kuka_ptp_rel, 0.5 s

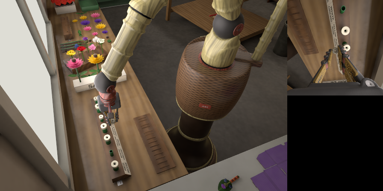R joints 44 26 45 75 -11 36 114, 432 -424 985, -10 -6 -99, 53 -85 0, 20. Torso joints 419. Base. Camera 936 -107 1772, -65 -21 -73, -30 95 0

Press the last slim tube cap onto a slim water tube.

PTP_REL {A1 -8.08, A2 6.16, A3 -4.97, A4 -7.71, A5 1.46, A6 6.58, A7 0.12}
GRIP(10.6)
